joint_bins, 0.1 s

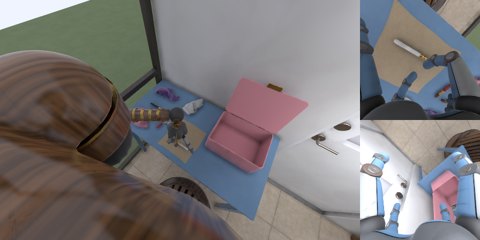R joints 78 98 -80 100 100 -98 -67, 604 -543 1288, 0 0 -100, 0 100 0, 195, tips 0 -110 179, 109 0 179, 0 109 179, -109 0 179. L joints 88 55 -126 133 42 -92 43, 383 267 858, 0 0 -100, -98 21 0, 28, tips 0 23 163, 146 0 157, 0 -24 163, -146 0 157. Torso joints 460. Base. Head 35 58. Camera 91 38 1686, 43 31 -85, 57 -82 0

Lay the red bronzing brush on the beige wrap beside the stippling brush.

128 128 128 128 128 128 128 255 128 128 128 128 128 128 128 128 128 128 128 128 128 134 129 127 133 134 114 36 128 128 128 128 128 128 128 128 128 128 128 128 128 128 128 128 128 128
